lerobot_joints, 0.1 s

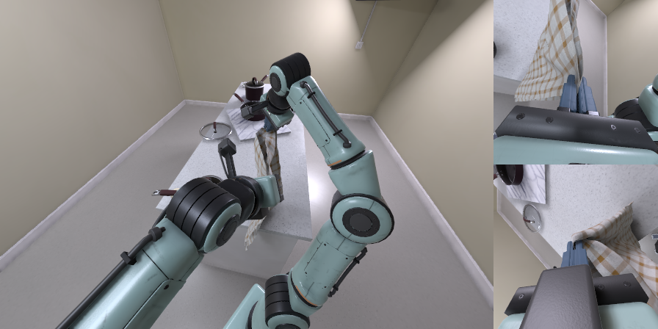R joints -36 -16 -28 66 -49 93 89, 278 -474 1332, 39 -37 -84, -86 18 -48, 2. L joints -44 17 40 86 -19 46 -144, 132 -284 1321, 9 -81 -58, -78 -43 47, 7. Torso joints 332. Camera 11 -61 1623, 48 -54 -69, -75 -67 0
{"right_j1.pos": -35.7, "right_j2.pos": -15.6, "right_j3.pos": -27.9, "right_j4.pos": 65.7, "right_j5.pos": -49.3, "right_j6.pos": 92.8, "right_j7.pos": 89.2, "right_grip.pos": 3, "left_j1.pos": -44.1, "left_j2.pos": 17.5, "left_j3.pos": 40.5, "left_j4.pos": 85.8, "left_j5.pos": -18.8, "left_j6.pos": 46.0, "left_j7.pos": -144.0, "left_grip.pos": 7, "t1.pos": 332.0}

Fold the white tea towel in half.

{"right_j1.pos": -35.2, "right_j2.pos": -14.0, "right_j3.pos": -24.9, "right_j4.pos": 59.7, "right_j5.pos": -51.9, "right_j6.pos": 95.6, "right_j7.pos": 85.7, "right_grip.pos": 0, "left_j1.pos": -47.4, "left_j2.pos": 19.8, "left_j3.pos": 40.9, "left_j4.pos": 76.4, "left_j5.pos": -21.5, "left_j6.pos": 55.6, "left_j7.pos": -146.1, "left_grip.pos": 6, "t1.pos": 332.0}
